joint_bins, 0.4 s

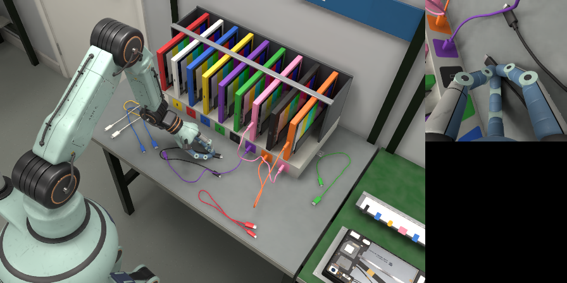R joints -6 46 118 81 -46 168, 461 -125 15, 29 -68 -68, -26 62 -74, 0, tips 0 -7 148, 8 3 147, -8 3 147. Torso joints 281. Base. Camera -226 -678 1205, 48 38 -79, 61 -79 -1

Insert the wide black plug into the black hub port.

128 122 131 131 128 124 0 128 128 128 128 128 128 128 128 128 128 128 128 128
